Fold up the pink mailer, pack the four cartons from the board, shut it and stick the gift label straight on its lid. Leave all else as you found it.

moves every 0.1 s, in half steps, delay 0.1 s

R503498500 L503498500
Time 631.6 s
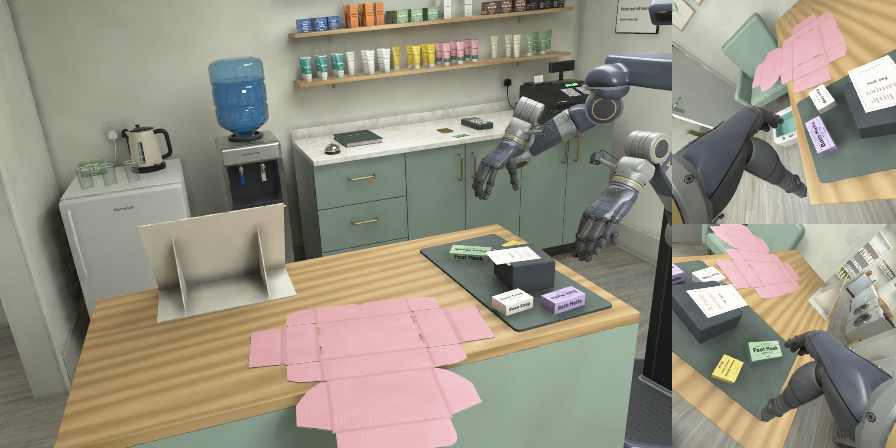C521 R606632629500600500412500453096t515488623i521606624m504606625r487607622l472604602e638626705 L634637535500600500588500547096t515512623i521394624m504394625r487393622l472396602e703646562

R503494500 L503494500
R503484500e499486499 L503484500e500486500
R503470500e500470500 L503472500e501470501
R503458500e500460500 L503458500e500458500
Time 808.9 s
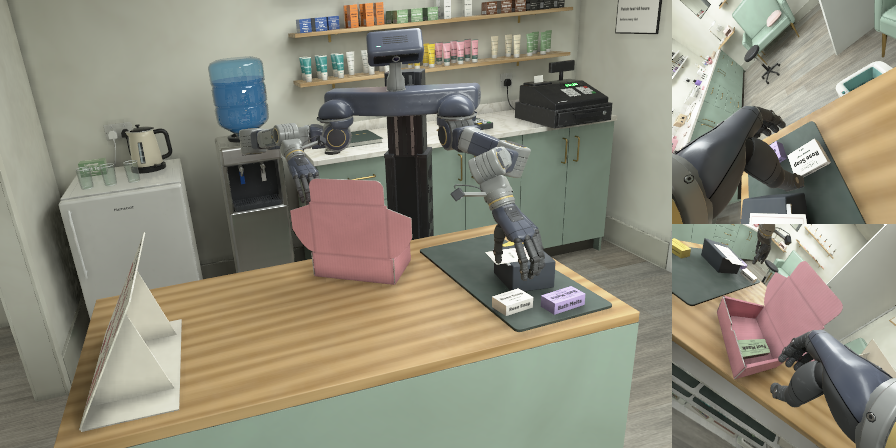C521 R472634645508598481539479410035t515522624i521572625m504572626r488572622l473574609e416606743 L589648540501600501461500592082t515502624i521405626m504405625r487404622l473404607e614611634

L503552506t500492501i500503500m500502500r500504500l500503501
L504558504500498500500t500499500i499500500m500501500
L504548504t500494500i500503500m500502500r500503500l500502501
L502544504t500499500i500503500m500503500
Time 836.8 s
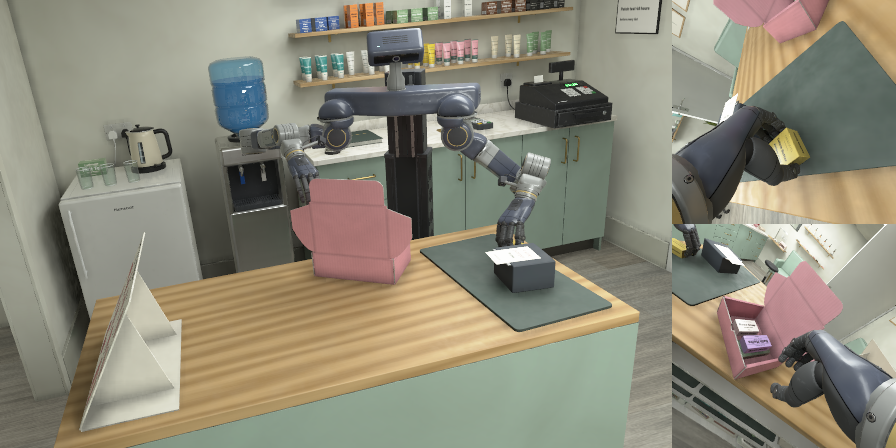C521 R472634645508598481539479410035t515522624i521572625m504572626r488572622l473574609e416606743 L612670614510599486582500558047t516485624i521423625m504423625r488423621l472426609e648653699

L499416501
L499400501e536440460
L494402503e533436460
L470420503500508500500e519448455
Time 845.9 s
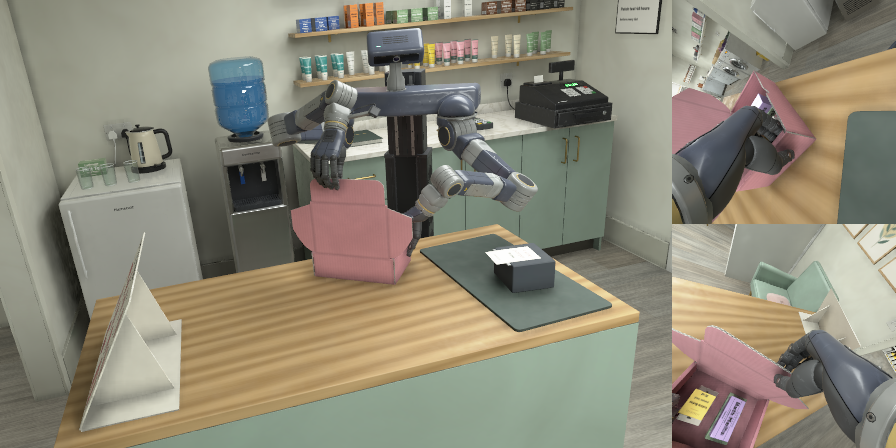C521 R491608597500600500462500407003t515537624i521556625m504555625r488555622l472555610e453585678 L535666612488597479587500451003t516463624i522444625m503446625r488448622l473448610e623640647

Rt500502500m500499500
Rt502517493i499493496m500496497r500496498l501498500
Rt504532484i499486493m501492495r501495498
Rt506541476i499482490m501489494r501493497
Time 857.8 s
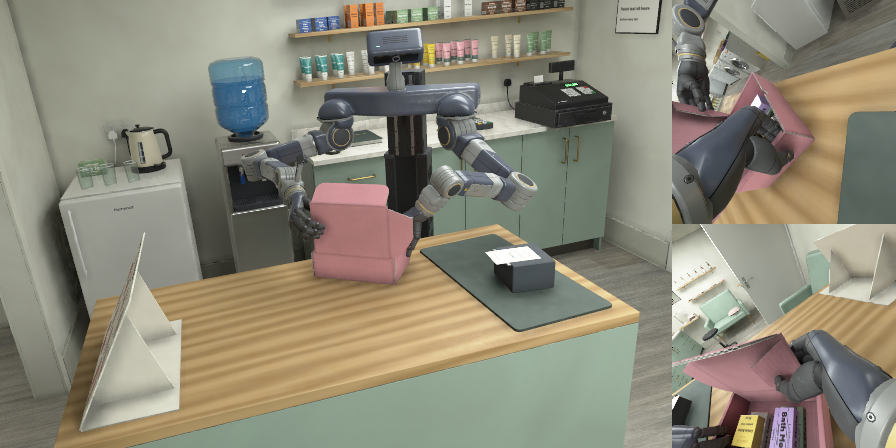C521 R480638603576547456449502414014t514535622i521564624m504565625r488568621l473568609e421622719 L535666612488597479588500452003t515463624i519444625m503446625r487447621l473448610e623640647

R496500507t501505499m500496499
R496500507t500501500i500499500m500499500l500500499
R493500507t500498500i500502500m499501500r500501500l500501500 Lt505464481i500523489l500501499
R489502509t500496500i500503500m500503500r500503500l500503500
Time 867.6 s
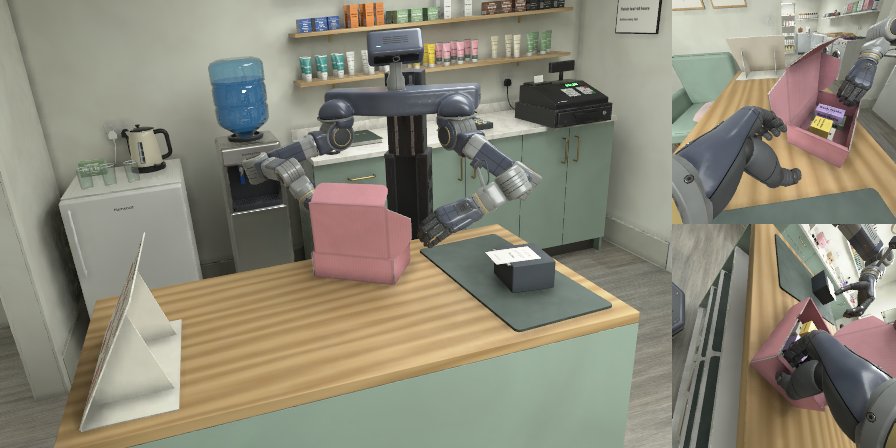C521 R481663634494597475597500474003t516541621i520560624m504559623r487557621l472559610e422624716 L552644587458579545585517550063t515493624i521414625m504414625r487414622l472411609e625631643

L500500465517468508500
L500500465517468508500
L500500465517468505500e506502505
L498500466517468505500e507500504
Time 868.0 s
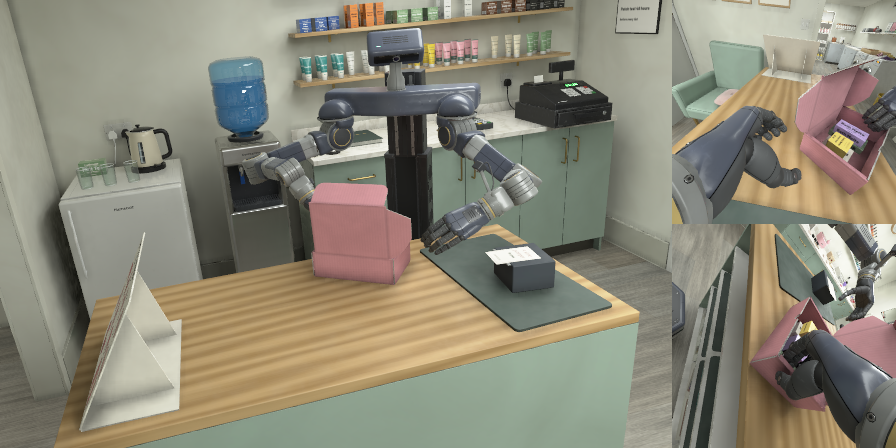C521 R481663634494597475597500474003t516541621i520560624m504559623r487557621l472559610e422624716 L552643579443570543569513571063t515493624i521414625m504414625r487414622l472411609e625633645

L497498468517468508500
L494500468517468508500
L491500468516466506500
L489500471514466505500
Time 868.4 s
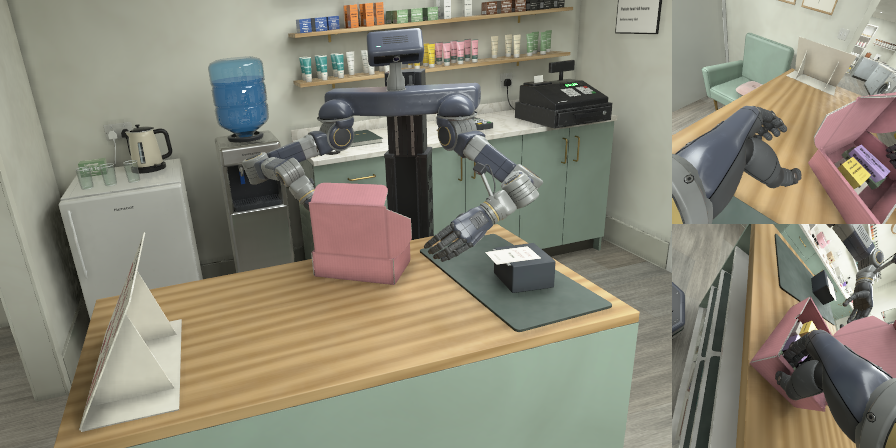C521 R481663634494597475597500474003t516541621i520560624m504559623r487557621l472559610e422624716 L551643571430561536549505587063t515493624i521414625m504414625r487414622l472411609e626634646

L483498471510466507500
L477498471506464508500
L472498475506464508500e506504505
L468498476506464508500
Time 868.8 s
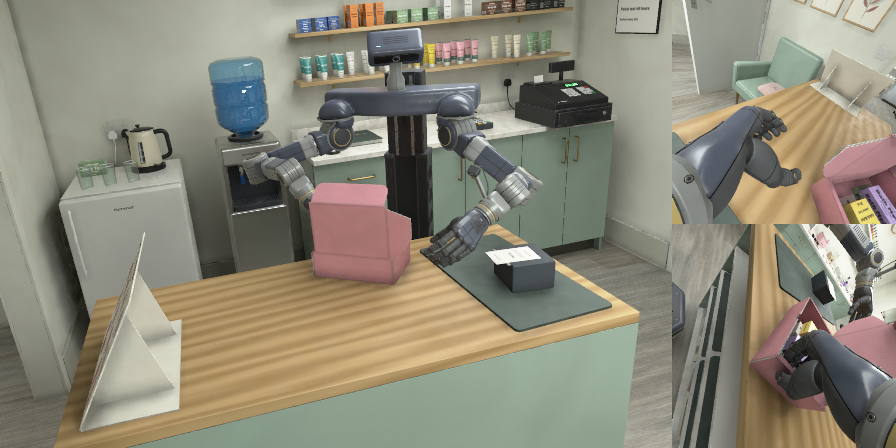C521 R481663634494597475597500474003t516541621i520560624m504559623r487557621l472559610e422624716 L547643564419555521525499597063t515493624i521414625m504414625r487414622l472411609e626636647

L466498475505464507500
L466498478505466507500
L480498487503478506500
hold
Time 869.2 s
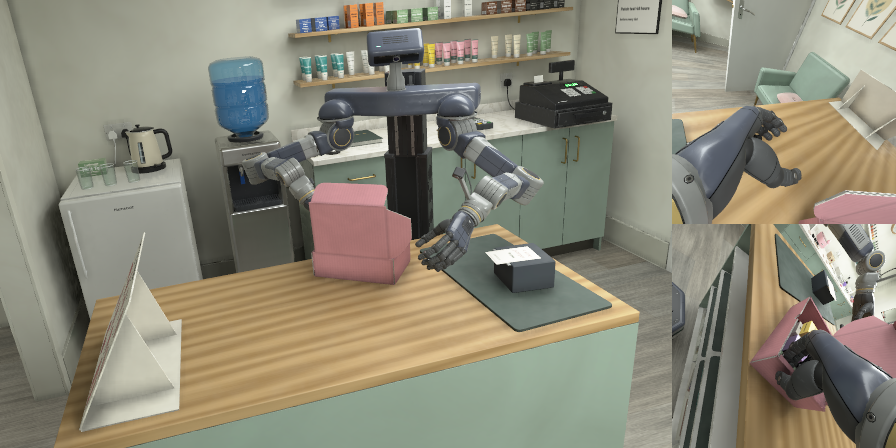C521 R481663634494597475597500474003t516541621i520560624m504559623r487557621l472559610e422624716 L540642558413550501498496600063t515493624i521414625m504414625r487414622l472411609e627635647

hold
hold
hold
L499500501
L488500516
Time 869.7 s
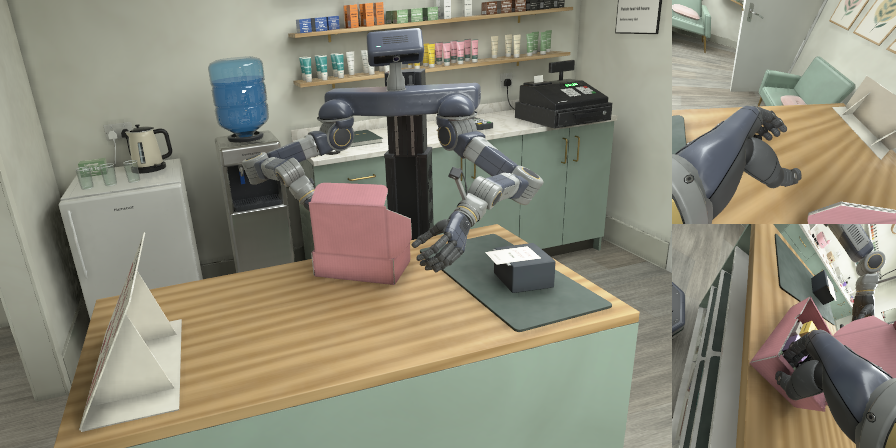C521 R481663634494597475597500474003t516541621i520560624m504559623r487557621l472559610e422624716 L539642557413549498495495600063t515493624i521414625m504414625r487414622l472411609e627635647

L469498540e509498505
L476498556496500502500e522506517
L505496566489500503500
L521498573486502506500
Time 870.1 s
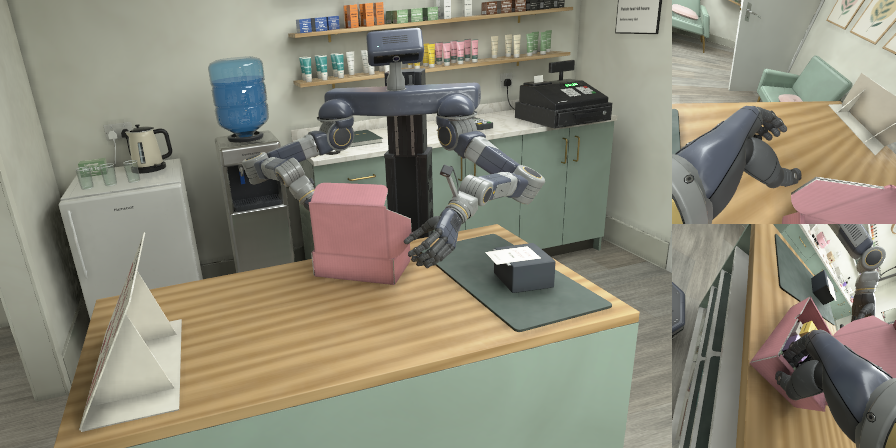C521 R481663634494597475597499474003t516541621i520560624m504559623r487557621l472559610e422624716 L535641565413548497495497600063t515492624i521414625m504414625r487414622l472411609e630636649

L511500577482502508500
L492500571486506506500e517538547
L473500554493516502500e509506514
L461502537499526499500t501504500e502480486
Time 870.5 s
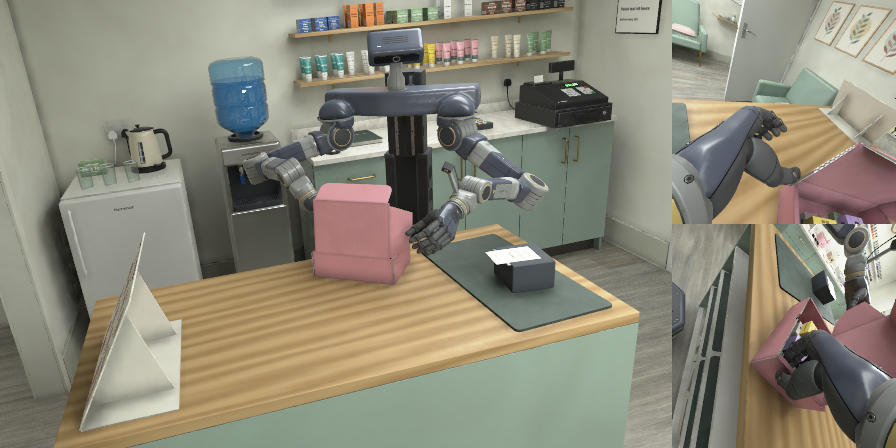C521 R481663634494597475597500474003t516541621i520560624m504559623r487557621l472559610e422624716 L537641580410544493496508600060t514490624i521414625m504414625r487414622l472411609e636646661

L455502526503532497500t502505500e491472468
L456500516504530496500t502503500i500502500m500502500r500502500l500502500e481476464
L457498509507520495500t502503500
L459496506510508495500t501499500i500501500m499500500r500504500l500504500
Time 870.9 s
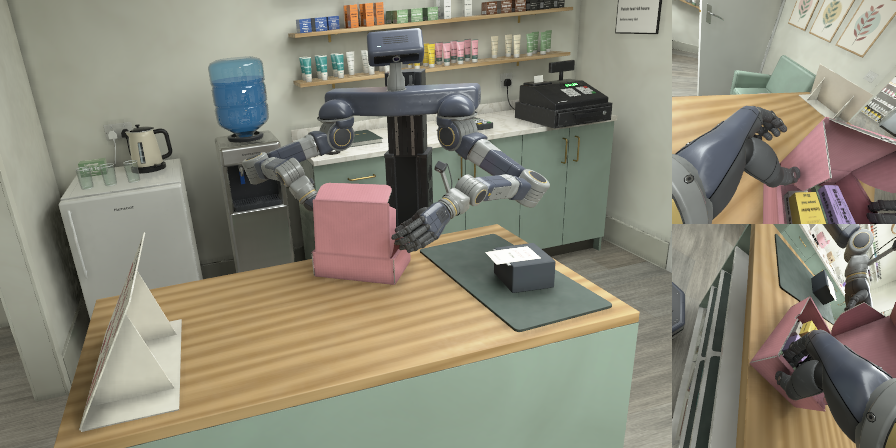C521 R481663634494597475597500474003t516541621i520560624m504559623r487557621l472559610e422624716 L528641587412545512518507598061t514491624i521415625m504414625r487414622l472412609e635641656

L465496506510502495500t501488500i500505500m500502500
L475498501t502476497i500511499m500505499r500504500l500504500
L483498501504498498500t504464492i500519498m500510499r500503500l500503500
L492498500t503469491i500517497m500512498r500505500l500505500
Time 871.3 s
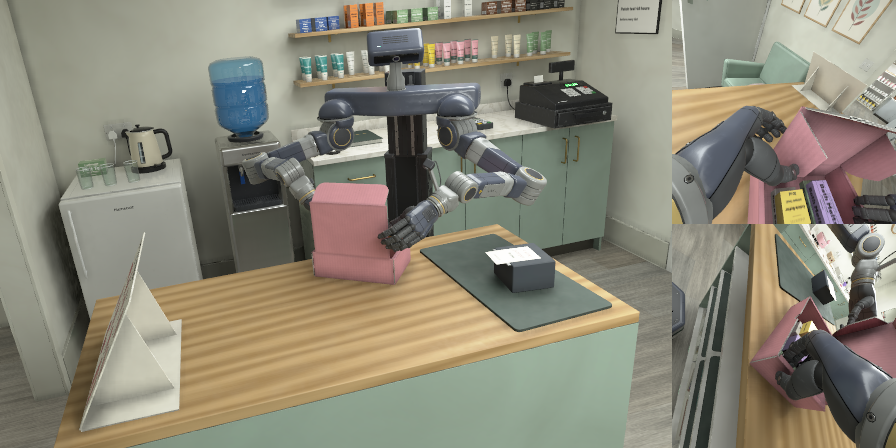C521 R481663634494597475597500474003t516541621i520560624m504559623r487557621l472559610e422624716 L520640588414547519522501598048t515482624i521421625m504417625r487418622l473416609e631637651

L493498502t500512502i500497501m500503501
L493498502t499515505i500496501r500506500l500506500
L493496502501500499500t499511504i500499501m500497501r500508500l500507500
L493498502503500500500t500496500m500500499l500506500
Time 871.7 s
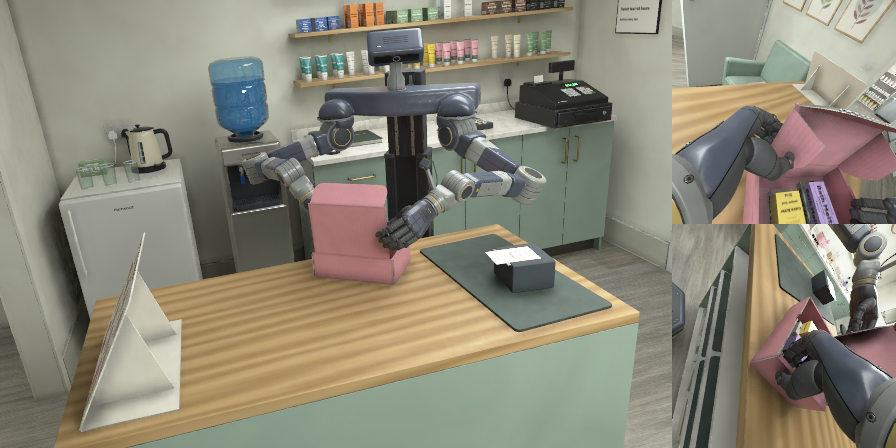C521 R481663634494597475597500474003t516541621i520560624m504559623r487557621l472559610e422624716 L519640589414547519521499598032t515473623i521427625m504425625r487423622l473422609e630636650

L493498502m500501500
L493498502t502495499i500502500m500501500l500502500
L493496502501500499500i500502500
L493496502t502496500m500501500r500502499l500502500
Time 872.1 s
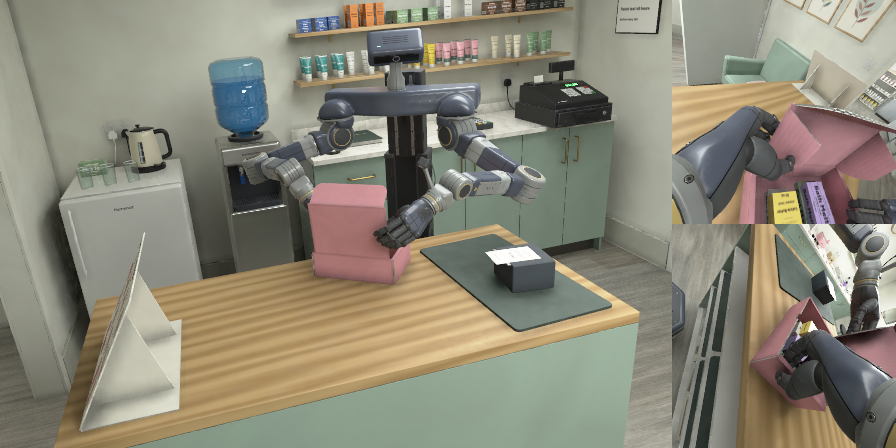C521 R481663634494597475597500474003t516541621i520560624m504559623r487557621l472559610e422624716 L518640589414547520521498598029t514472623i521430625m504425625r487429622l473428609e629636649

L493496502i500502500
L493498502t502495500i500503500m500502500
L493498502t502494499i500504500m500503500l500502500
L493498502t501493498i500505499m500503500
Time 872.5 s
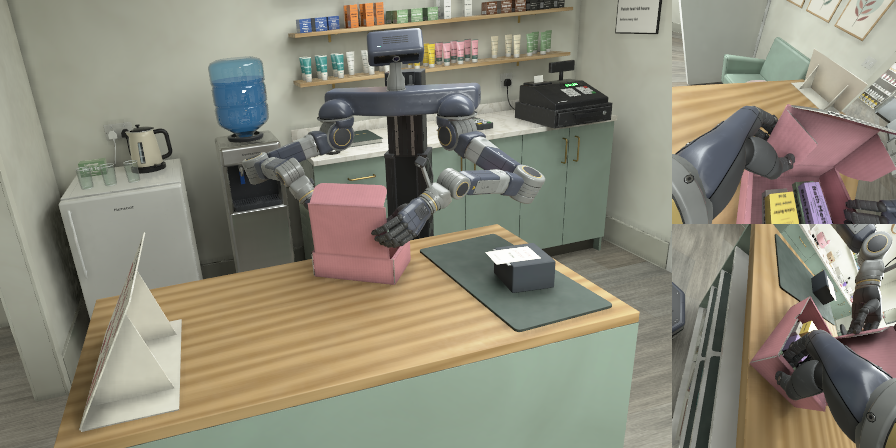C521 R481663634494597475597500474003t516541621i520560624m504559623r487557621l472559610e422624716 L516639589414547520521497598025t514469624i521432625m504426625r487430621l473429609e629635648

L493496502t501492498i500506499m500504500l500501500
L493496502t501491497i500506498
L493498502499500501500t502492498i500506499m500503500l501502500
L494498500t502492498i500506498m500503499l500501500e500494497
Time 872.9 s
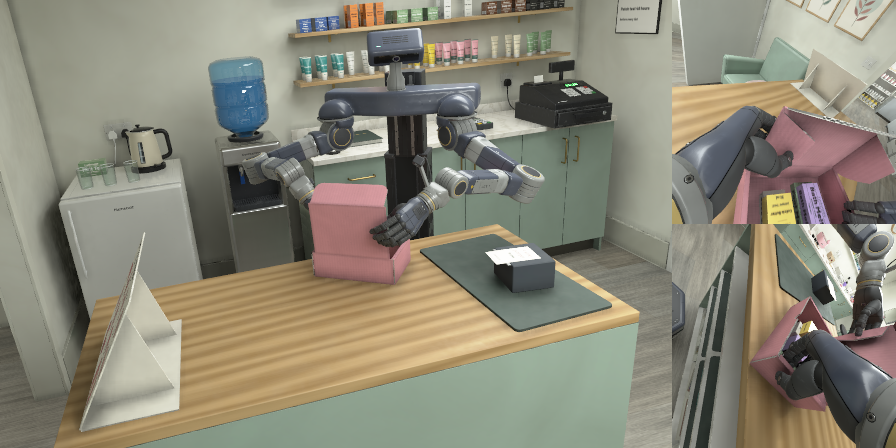C521 R481663634494597475597500474003t516541621i520560624m504559623r487557621l472559610e422624716 L515638589414548520521497598016t514464622i521435625m504430625r487431621l472430609e628634647

L494498500t502493498i500507498
Lt502492498i500507498m500503499r500501500l500501500
L499498501t501492498i500507499
Lt501492497i500507498m500502499
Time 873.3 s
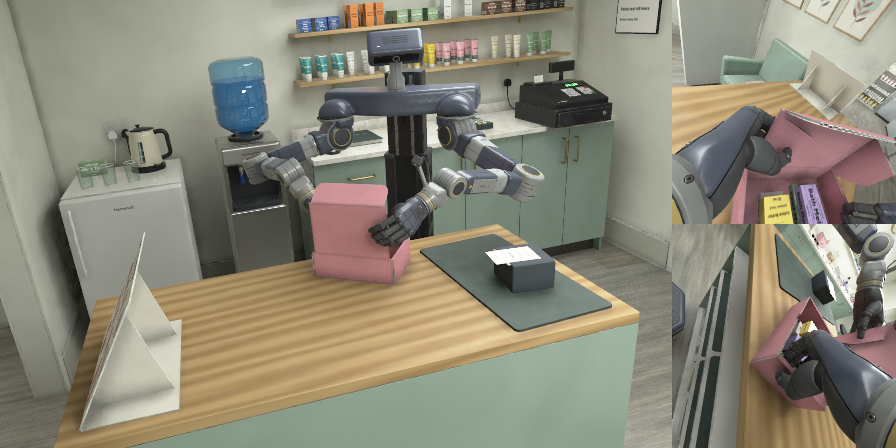C521 R481663634494597475597500474003t516541621i520560624m504559623r487557621l472559610e422624716 L514638589414547520521498598008t515459621i521439624m504433624r487431621l472431609e628634647

Lt502490497i500508498m500503500r500501500l500501500
Lt502489496i500510497m500503500r500502500
L500500500t502488496m500503500
L504500501t502486494i499512496m500503499l500501500
L506502503t503485494i499513496m500504499r501502500
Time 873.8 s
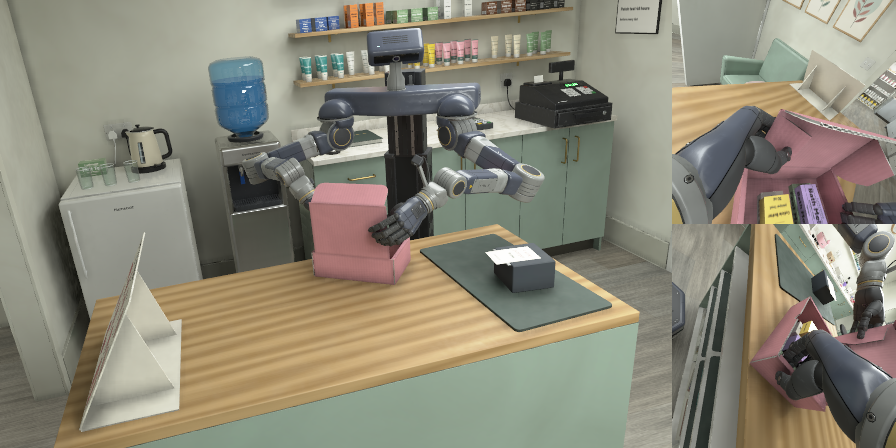C521 R481663634494597475597500474003t516541621i520560624m504559623r487557621l472559610e422624716 L514638589414547520521498598004t514457622i521439625m504436624r487434621l473432609e628633647

L507502501t502486494
L511502499t501493497i500506498m500502499r500501500
L513504498t500499500i500499500m500499500r499499500l499500500
L514504496501498499500t500501500r499498500l500499500
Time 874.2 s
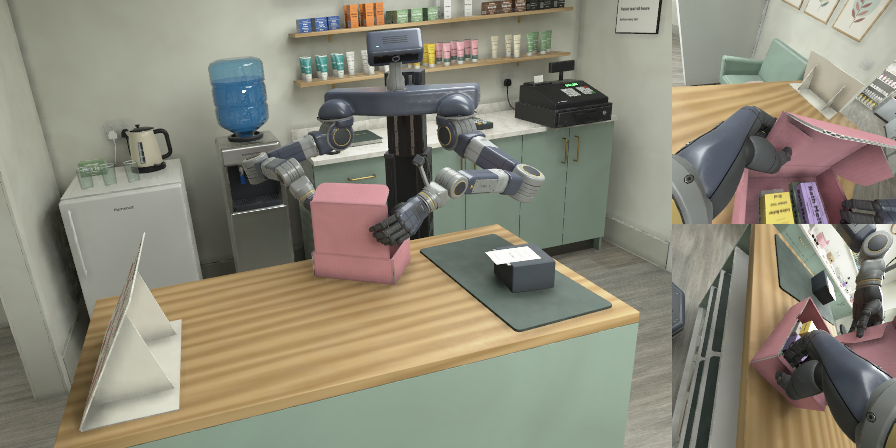C521 R481663634494597475597499474003t516541621i520560624m504559623r487557621l472559610e422624716 L515638590414547520522498598005t515458622i521440625m504437624r488435621l473432609e628634647

L514504496t500501500i500497500m500497500r500497500l500497500
L511502499501500499500t500500499i500499500m500499500r500499500l500499500
L508502500t500500499i500499500m500498500r500498500l500498500
L511502499t500509500i500494500m500494500r500494500l500495500
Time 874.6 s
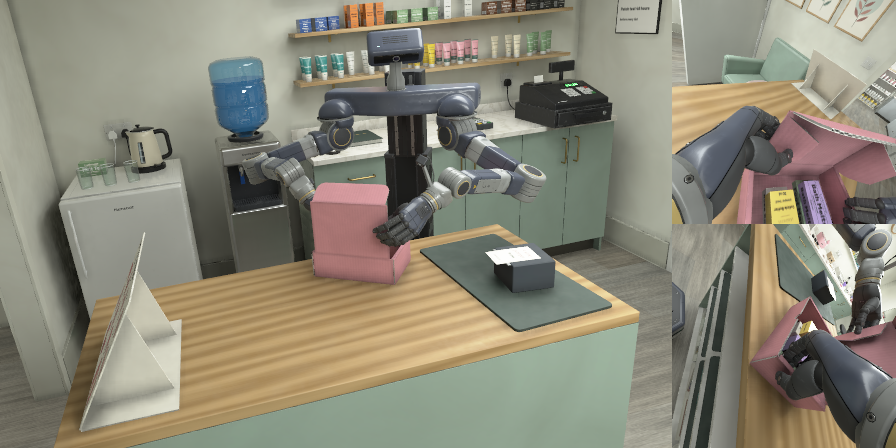C521 R481663634494597475597500474003t516541621i520560624m504559623r487557621l472559610e422624716 L517639590414547520521497598012t514461623i521436625m504434624r487432621l473430609e630634648

L517504496t500514501i500492500m500492500r500492500l500497500
L521504495t500517501i500490499m500491500r500492500l500496500
L518504495t501515501i500495500m500496501r500497500
L517504493t501515500i500496500m500497501r500498500l500496500
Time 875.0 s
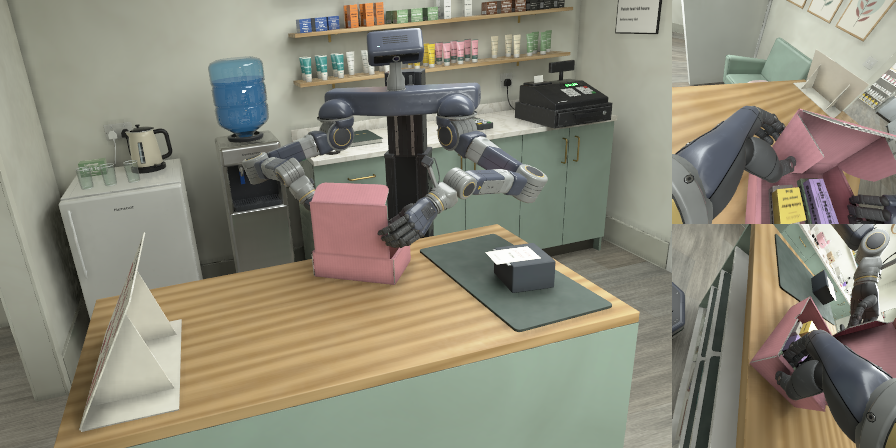C521 R481663634494597475597500474003t516541621i520560624m504559623r487557621l472559610e422624716 L521639589414548520521497598035t514476624i521427625m504425624r487423621l473426609e631635650

L518504495499500501500t501511500m500501500r500501500
L518504495t501509500i500497500m500498500r500499500l500495500
L518502495t500499501
L519502493t500504500i500490500m500490500r500491500l500489500e510498507
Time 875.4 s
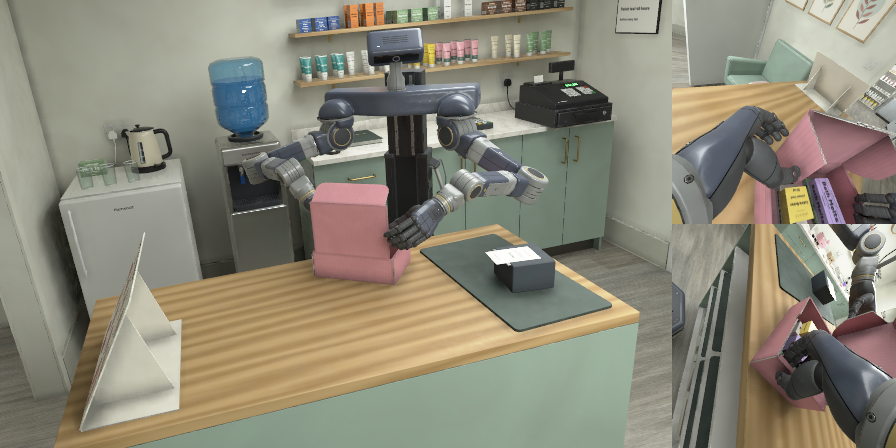C521 R481663634494597475597500474003t516541621i520560624m504559623r487557621l472559610e422624716 L525640588414547520521498598051t515490624i521424625m504424625r487423621l473421609e633637652

L521504495t500503500r500491500l500492500
L541504491497494500500t500504500m500493500
L570502482496484502500l500499500
L569500484497484500500
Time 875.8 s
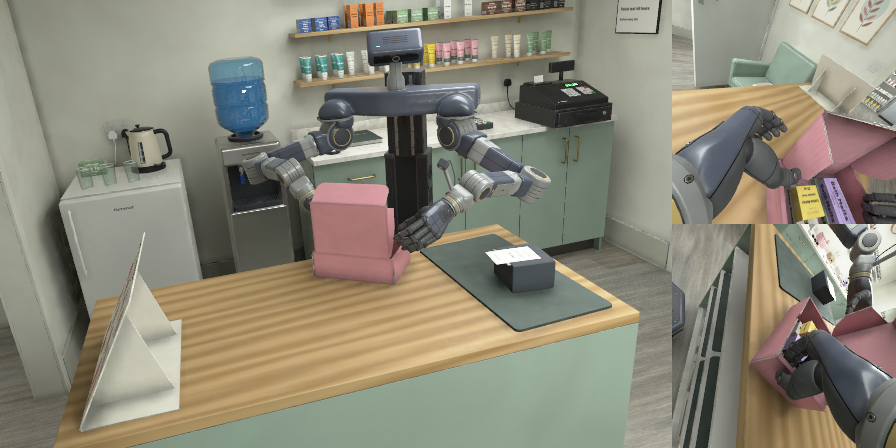C521 R481663634494597475597499474003t516541621i520560624m504559623r487557621l472559610e422624716 L533641586413547516518499598063t515492624i521415625m504414625r487414621l473413609e635638655

L536500492e516500515
Le506496503
hold
hold
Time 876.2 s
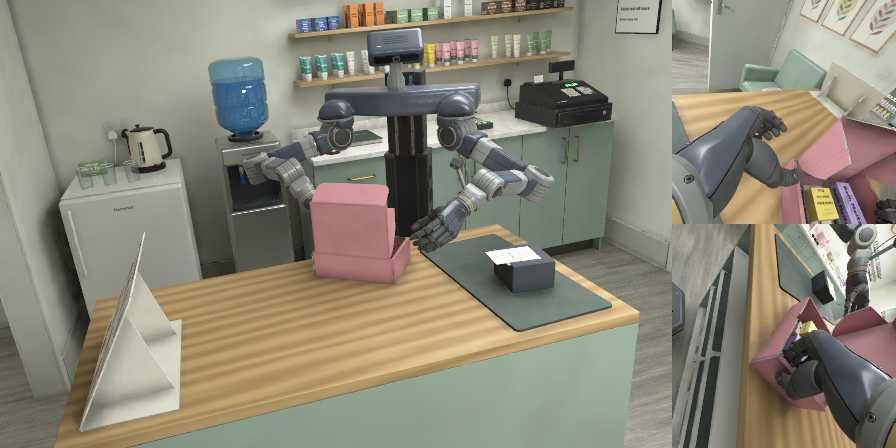C521 R481663634494597475597500474003t516541621i520560624m504559623r487557621l472559610e422624716 L540641584413547511513500599063t515493624i521414625m504414625r487414621l473412609e640639660

hold
hold
L499500499
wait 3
R501510501501500501500t502516493i500490497m500496499r500498499 L491474498499508489500t500507500i500492500m500492500r500492500l500493497
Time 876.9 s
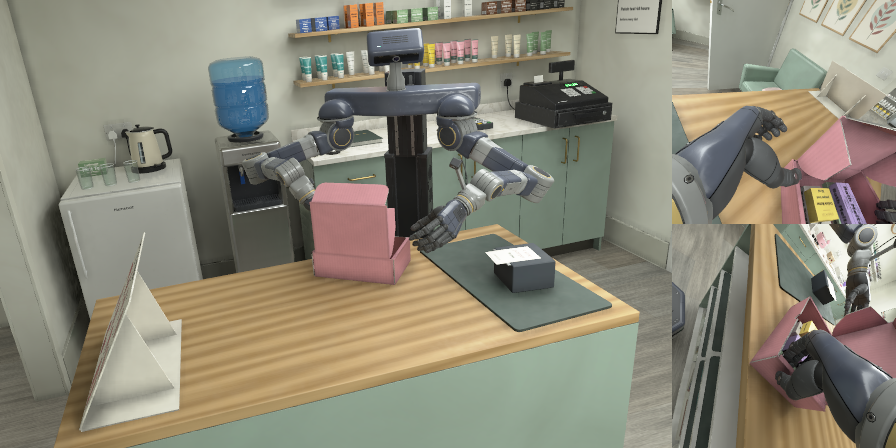C521 R481663634494597475597500474003t516541621i520560624m504559623r487557621l472559610e422624716 L540641584413547511513500599063t515493624i521414625m504414625r487414621l473412609e639639659

R501496501500500500500t501500500i500499500m500499500r500499500 L484448494497514476500t500516500i500484500m500484500r501487500l500488495
R503472500t500499500i500501500m500501500r500502500l500502500e497480494 L483438492497516470500t500518499i500482499m500481500r501484500e487408443
R501446501t500501500r500501500l500501500 L484436497498516469500i500488499l499490495e482404449
R499436504498500496500t499500499i500501499m500501499r500502500l500502500 L486434498498516469500r500493500e466412451
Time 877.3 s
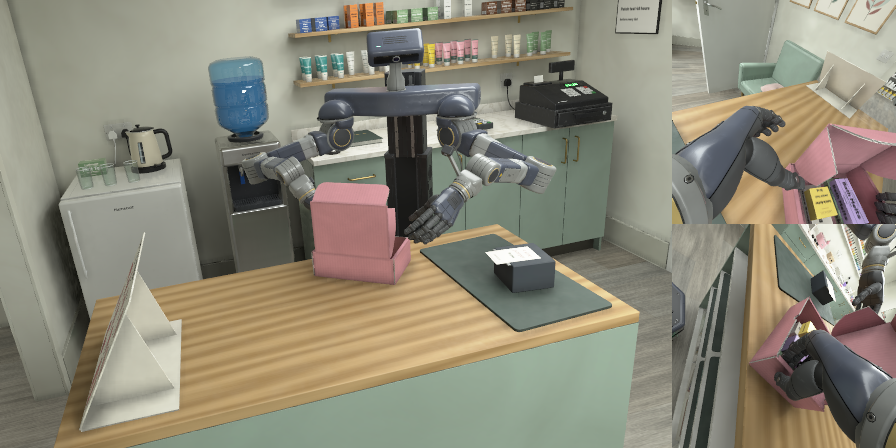C521 R481661633494597476597499474007t516539622i520561625m504560624r487558621l472559610e422623716 L537633582422560518521498598093t515507624i521399625m504400625r488401622l473401605e638627651

R496446507498500490500t499499500i500502500m500502500r500502500l500503500 L484438499497518470500r500496500e461416457
R489474506499502480500t499485502i500512501m500512501r500513500l500514500 L480446501499518472500
R486494504498502469500t499481502i500513501m500514501 L475454504497516470500
R483504504500502465500t500483502i501510501m500512501r501511500l500511500 L467464510496514469500
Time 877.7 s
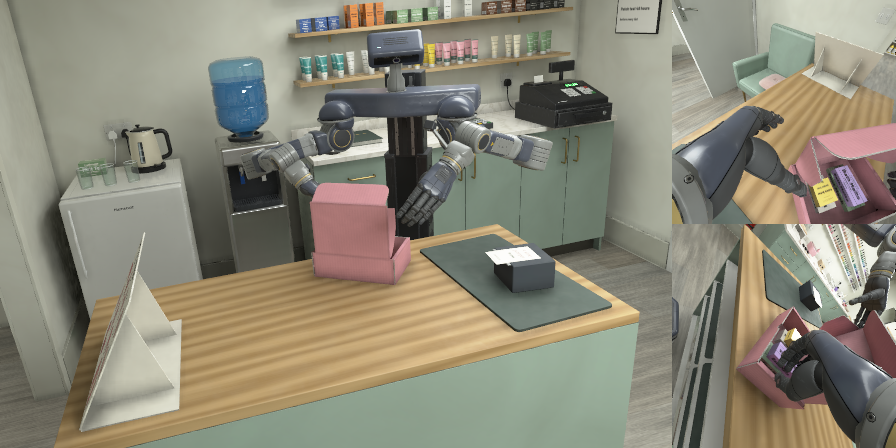C521 R481650634502597475596492474013t515536622i520565625m504564624r487562621l472565610e421621717 L535620582440576526533493594096t515512623i521394624m504394625r488394621l472398603e630608642

R485508508498502463500i501505500r500507500l501507499e513556530 L464478519493512469500
R486510506498504463500t500496501 L460490526490510469500
R486510506500504465500t500498500 L455500532490508469500
R486510506498502466500r500501500l500501500 L451508536490508469500
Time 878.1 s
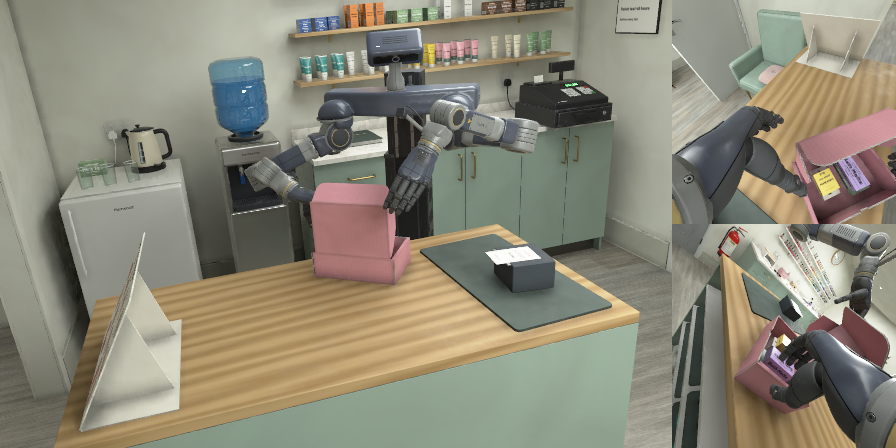C521 R478651635528592474589465472041t515519624i521575625m504575625r487575621l472577609e423634724 L527615585463589527540489591096t515512623i521394624m504394625r488393621l472398603e619594637

R486510506498502466500 L450514538490508469500
R488510505498502463500e523544513 L448516539488508468500e432460492
R490514505498502466500 L448514539488508468500e425460497
R497524503500502473500 L450514541488508468500e421468498
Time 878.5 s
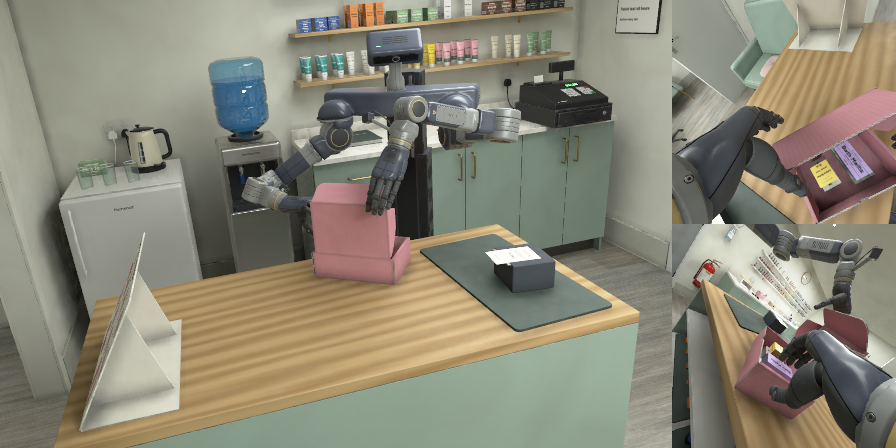C521 R476653635551581472576442471042t515518624i521576625m504575625r487576621l472578609e428645728 L517619593487597522542486590096t515512623i521394624m504394625r488393621l472398603e606585635

R501534501499500480500 L452514538491508471500e421478501
R503538500499500489500 L471508523495506482500
R504532501
R504518501
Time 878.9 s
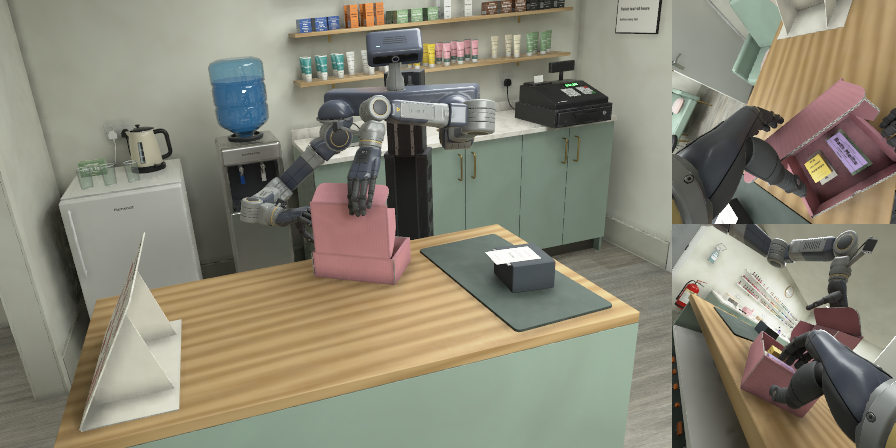C521 R476660636564572471565430471042t515518624i521576625m504575625r487576621l472578609e433653730 L507621600508598516544482588096t515512623i521394624m504394625r488393621l472398603e591580635

hold
Rm500498501
hold
Ri500498500m500497501 L501500501
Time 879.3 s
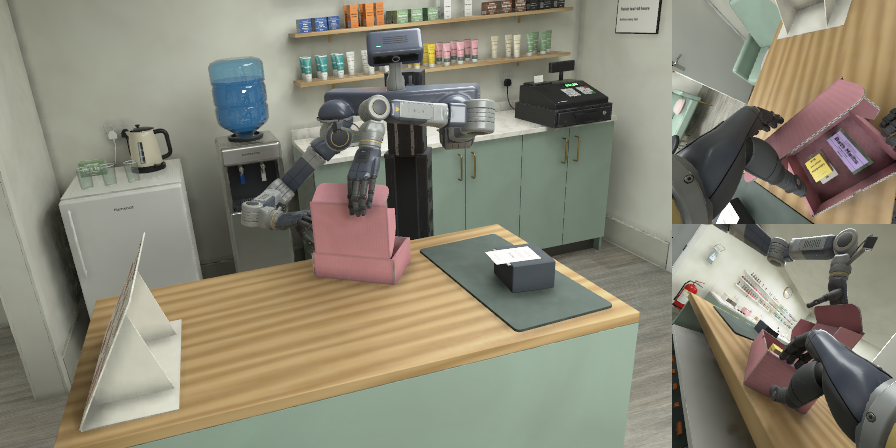C521 R476661636564571471565430471044t515518624i521577625m504578625r487576621l472578609e434654730 L508621600508598516544483588096t515512623i521394624m504394625r488393621l472398603e591580635

hold
Rm500496500 L504500501
R506506500m501495500 L506500503
Ri500497500
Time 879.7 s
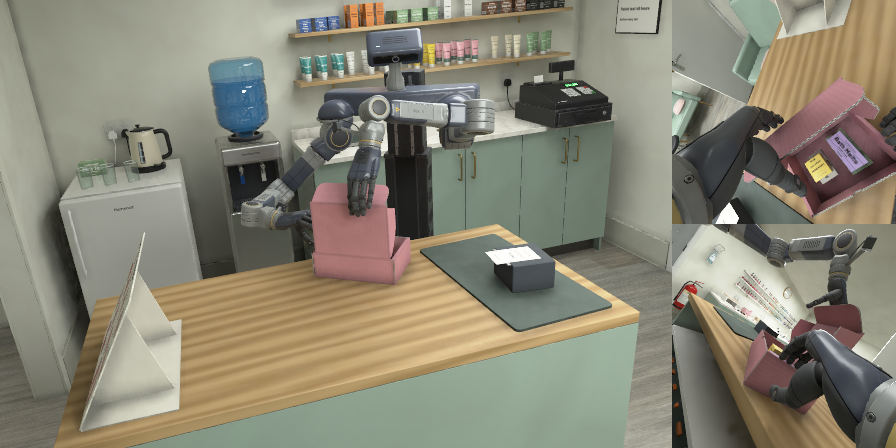C521 R475661636564571470565429471044t515518624i521577625m504578625r487576621l472578609e434654730 L508621600508598516544483588096t515512623i521394624m504394625r488393621l472398603e591580635

hold
Rm500495500
hold
L509500517499500501500
Rm500494499 L522504547496502502500
L533512565497506500500i500501500m500501500r500501500
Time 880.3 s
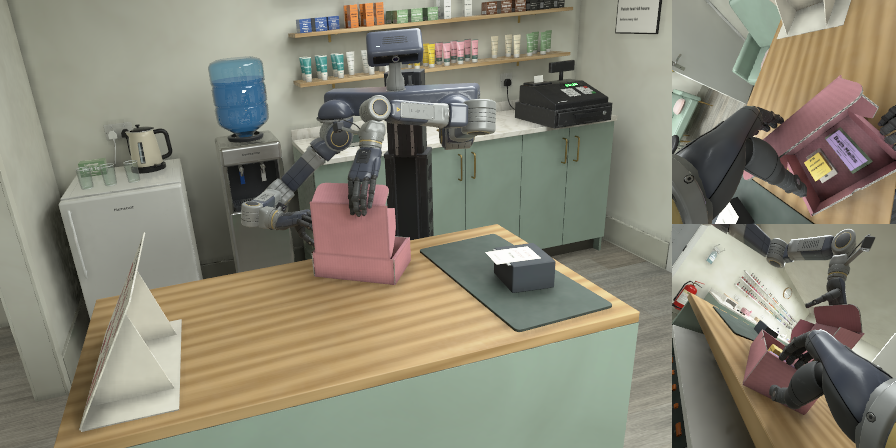C521 R476661636564571470564429471043t515518624i521576625m504577626r487576621l472578609e434654730 L508622601508599515544483588096t515512623i521394624m504394625r488393621l472398603e593580635

L536524568503508500500
L530534557508506497500t500497501i500502501r500506500l500502501
L519538542510504495500t500487503i499507503m500504501
Rm501494500 L511536526507502495500t500493502i500505502m500503501
